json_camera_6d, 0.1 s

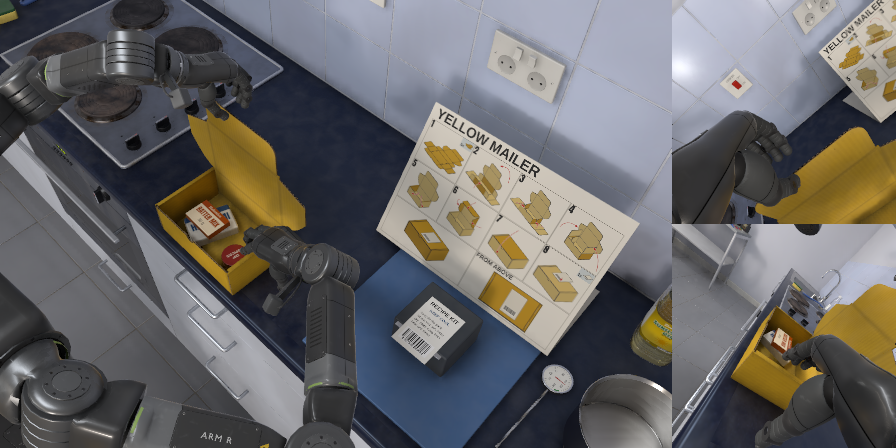R -132 83 1205, -22 40 89, -67 -73 16, 94, tips 15 -8 124, 21 100 126, 4 102 125, -12 102 122, -28 102 104. L -182 -207 1145, 17 48 86, -78 60 -18, 25, tips 15 -27 125, 21 -67 125, 4 -67 125, -12 -68 121, -27 -70 109. Base. Camera 1108, 1 -61 -80
{"right": {"position": [-0.132, 0.083, 1.205], "rotation": [-0.710, 0.560, -0.427, -0.669, -0.727, 0.158], "gripper": 0.094, "thumb": [0.015, -0.008, 0.124], "index": [0.021, 0.100, 0.126], "middle": [0.004, 0.102, 0.125], "ring": [-0.012, 0.102, 0.122], "little": [-0.028, 0.102, 0.104]}, "left": {"position": [-0.182, -0.207, 1.145], "rotation": [0.604, 0.636, -0.480, -0.778, 0.602, -0.181], "gripper": 0.025, "thumb": [0.015, -0.027, 0.125], "index": [0.021, -0.067, 0.125], "middle": [0.004, -0.067, 0.125], "ring": [-0.012, -0.068, 0.121], "little": [-0.027, -0.070, 0.109]}, "base": [0.000, 0.000, 0.000]}

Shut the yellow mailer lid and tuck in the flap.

{"right": {"position": [-0.131, 0.083, 1.205], "rotation": [-0.710, 0.560, -0.427, -0.668, -0.727, 0.158], "gripper": 0.095, "thumb": [0.015, -0.008, 0.125], "index": [0.021, 0.102, 0.126], "middle": [0.004, 0.102, 0.125], "ring": [-0.012, 0.102, 0.122], "little": [-0.028, 0.101, 0.103]}, "left": {"position": [-0.181, -0.207, 1.145], "rotation": [0.603, 0.637, -0.480, -0.779, 0.601, -0.180], "gripper": 0.025, "thumb": [0.015, -0.026, 0.124], "index": [0.021, -0.067, 0.125], "middle": [0.004, -0.067, 0.125], "ring": [-0.012, -0.068, 0.121], "little": [-0.027, -0.070, 0.109]}, "base": [0.000, 0.000, 0.000]}
